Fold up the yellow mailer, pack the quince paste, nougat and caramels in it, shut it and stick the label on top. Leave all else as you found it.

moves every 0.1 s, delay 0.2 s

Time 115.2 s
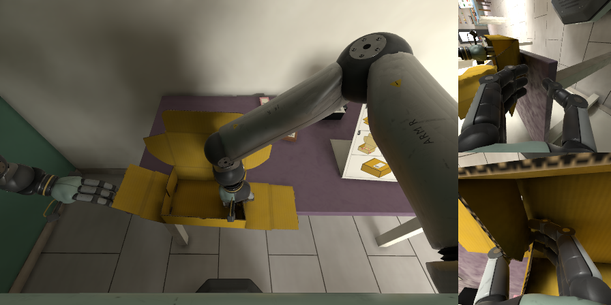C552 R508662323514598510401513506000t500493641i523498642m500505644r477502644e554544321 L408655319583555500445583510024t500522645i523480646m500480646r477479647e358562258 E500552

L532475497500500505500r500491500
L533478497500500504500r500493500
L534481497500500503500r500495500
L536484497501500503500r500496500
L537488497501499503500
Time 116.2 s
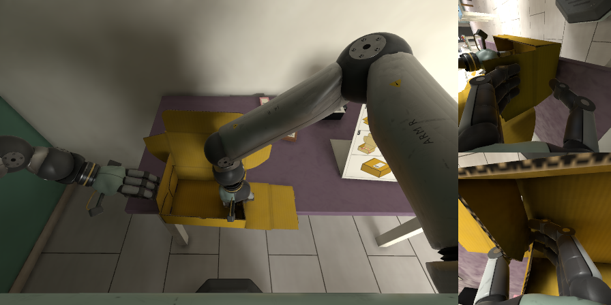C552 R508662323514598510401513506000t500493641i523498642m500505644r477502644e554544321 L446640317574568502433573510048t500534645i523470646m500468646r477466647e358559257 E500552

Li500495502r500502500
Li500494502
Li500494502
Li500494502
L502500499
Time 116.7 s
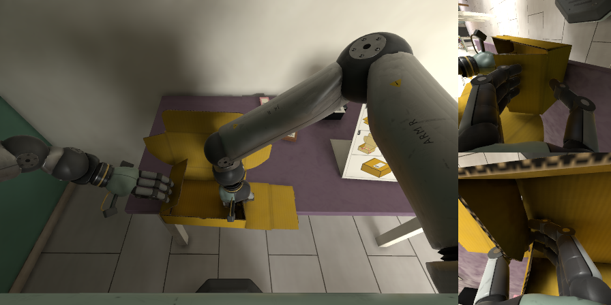C552 R508662323514598510401514506000t500493641i523498642m500505644r477502644e554544321 L450640317572569502431572510048t500534645i523470646m500468646r477467647e358558259 E500552

L504502499500499504500i500495501
L506503499501499508500
L507504499501499512500i500496500
L507505498501499515500
L507506498501499516500
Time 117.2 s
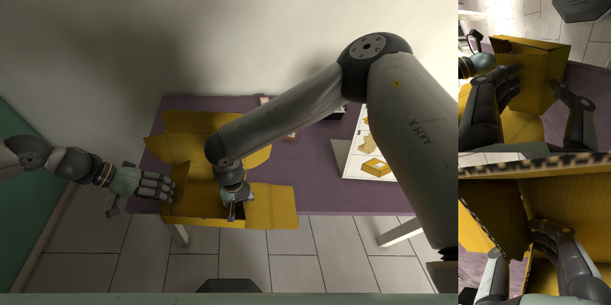C552 R508662323514598510401514506000t500493641i523498642m500505644r477502644e554544321 L451641317567574503426566510048t500534645i523467647m500468646r477467647e359558262 E500552

L506506499501498516500i500499500
L505506499501498516500
L504506499501499516500i500501500
L504507499501499516500
L503508499501498516500i500502500
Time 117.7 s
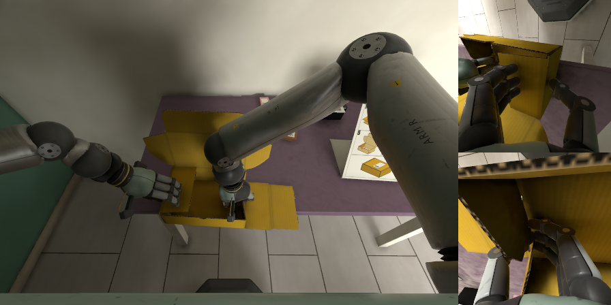C552 R508662323514598510401513506000t500493641i523498642m500505644r477502644e554544321 L454644317546589505411545509048t500534645i523465647m500468646r477467647e363557272 E500552

L503510499501498515500i500502500
L502511499501499514500t500498500m500501500r500502500e525497533
L502512499501499511500i500501500r500501500e522498527
L503512499t500494499i500503500m500502500r500503500
L501511499500500502500m500502500
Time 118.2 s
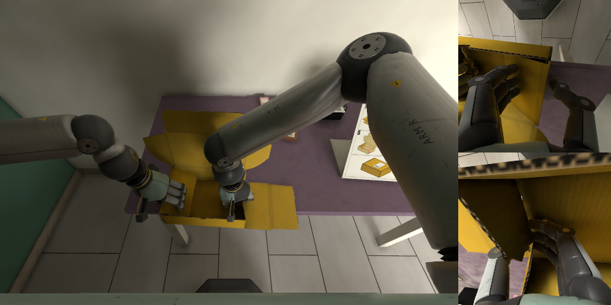C552 R507662323514598510401513506000t500493641i523498642m500505644r477502644e554544321 L454650316518598507402517507047t500533645i523466647m500468646r477468647e376555292 E500552

L498509499t500495499i500504500m500503500r500503500
L498508499t500496500i500504500m500504500r500503500
L498507500t500496500
L498507500t500496500i500504500m500504500r500503500
L497506500m500504500r500503500
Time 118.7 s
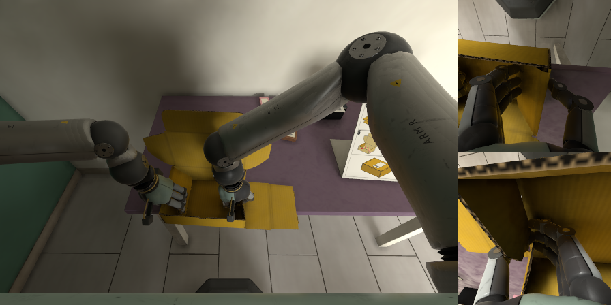C552 R507662323514598510401513506000t500493641i523498642m500505644r477502644e554544321 L454655316515599508401514507039t500528644i523469647m500471646r477471647e377558293 E500552

L497506500t500497499i500504499r500503499
L497505499t500497500m500504500r500503500
L498504499t500496499i500504499r500504499
L498503500t500496499i500504500m500504500
L497502500t500495499i500504500m500505499r500504499
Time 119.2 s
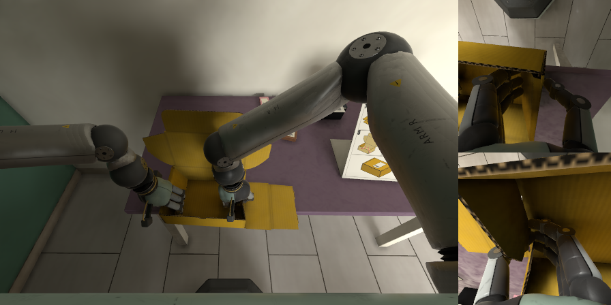C552 R507662323514598510401513506000t500493641i523498642m500505644r477502644e554544321 L452658316515599508401514507032t500524644i523473646m500474646r477474646e376559292 E500552

L497501500t500495499i500504500m500505499r500504499
L498501500t500495499i500505500m500506499r500505500
L497502500t500495499i500506499r500506499
Lt500495499i500506499m500507499r500507499
Lt500495499i500507499m500508499r500507499
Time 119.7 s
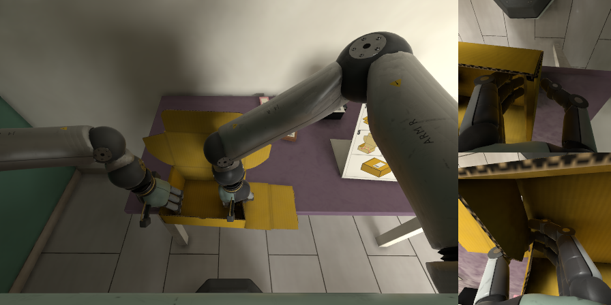C552 R507662323514598510401513506000t500493641i523498642m500505644r477502644e553544321 L451658316515599508401515507024t500518643i523475646m500476646r477476646e375560291 E500552

Lt500495498m500509498r500508498
Lt500494498i500508498
Lm500509498r500508498
Lt500494497
Lt500492497i500508498m500509498r500509498
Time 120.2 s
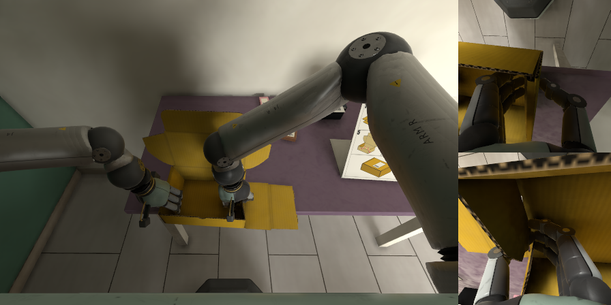C552 R507662323514598510401513506000t500493641i523498642m500505644r477502644e553544321 L451658316515599508401515507021t500515642i523476646m500477646r477478646e375560290 E500552

Lm500510498
Lt500491496i500509498m500510497
L498500499t500490496m500511497r500510498
L498499499i500510497
L498499500t500489495
L498498500t500488495m500512497r500511497
Lt500487494i500511497
Lm500513496r500512496
Lt500486493i500512497
Lm500514496r500513496
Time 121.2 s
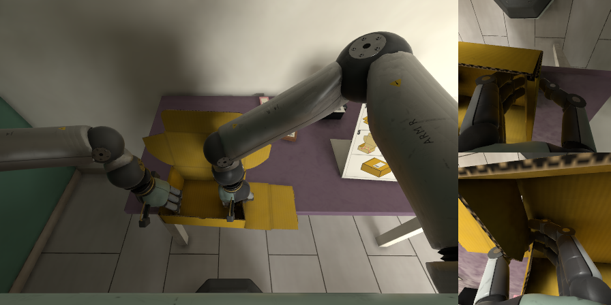C552 R507662323514598510401513506000t500493641i523498642m500505644r477502644e553544321 L451658316515599508401515507020t500515642i523477646m500477646r477478646e375559290 E500552

Lt500485493
Lt500484492i500513496r500513496
Lr500514496
Lt500483491m500515495
Lt500487494i500510497m500511497r500510497
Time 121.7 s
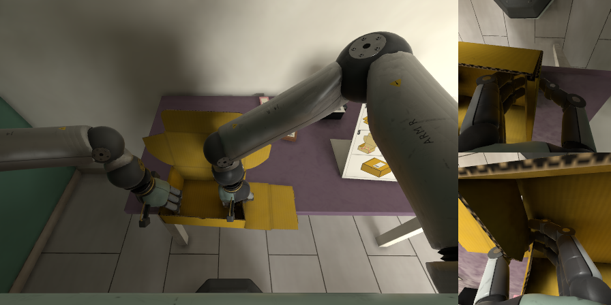C552 R507662323514598510401513506000t500493641i523498642m500505644r477502644e553544321 L451658316515599508401515507019t500515642i523477646m500478646r477478646e375559290 E500552

L499498499500500502500t500496498i500503499m500504499r500503499
L501499499499500503500t500501500i500499500m500499500r500499500
L503499500498500504500
L504500500497500505500t500501500i500499500m500499500r500499500
L506502499498500505500t500501500m500499500r500499500
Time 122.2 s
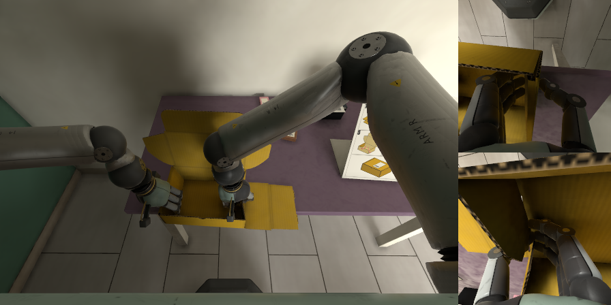C552 R507662323514598510401513506000t500493641i523498642m500505644r477502644e553544321 L451658316513599507401512507022t500516643i523476646m500476647r477477646e378559293 E500552

L507504499498499506500t500502500i500497500m500497500r500497500
L506508499499499508500t500508501i500495500m500495500r500495500
L506510500500500509500t500505502i500501500m500499500r500499500
L504507500500500506500i500505500
L500502499t500502501i500501500m500501500r500501500
